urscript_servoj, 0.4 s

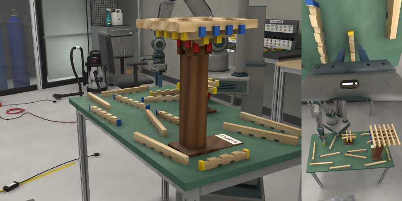R joints -19 27 2 140 -2 13 -11, 361 114 845, 0 1 -100, 55 -83 -1, 40. Torso joints 529. Base. Camera -80 2083 1293, 23 -94 -26, -97 -24 -1
servoj([-0.3286, 0.4712, 0.0317, 2.4425, -0.0343, 0.2257, -0.1979])
rq_move(162)
set_torso([0.529])
set_base([0.000, 0.000, 0.0000])

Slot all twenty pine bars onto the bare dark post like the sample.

servoj([-0.3429, 0.6089, 0.0183, 2.4278, -0.0398, 0.1011, -0.1892])
